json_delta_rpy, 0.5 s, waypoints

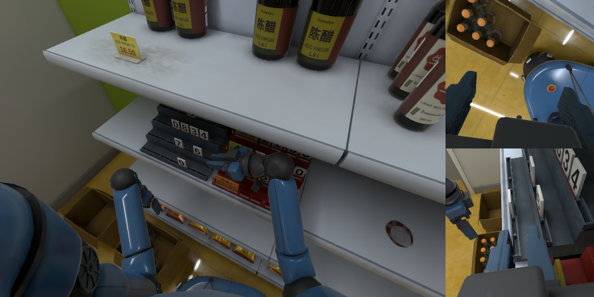R 469 129 1025, 24 84 -48, 97 -25 4, 19. L 349 386 786, 0 0 -100, 7 -100 0, 94. Base. Head 13 51. Camera 105 17 1556, 62 14 -77, 22 -98 0

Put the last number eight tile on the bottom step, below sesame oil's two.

{"right": {"position": {"x": 113.3, "y": 118.6, "z": 42.9}, "rotation": {"roll": 0.9, "pitch": 1.8, "yaw": -0.6}}, "base": {"forward": -0.1, "left": 0.0, "turn_left": 0.0}}
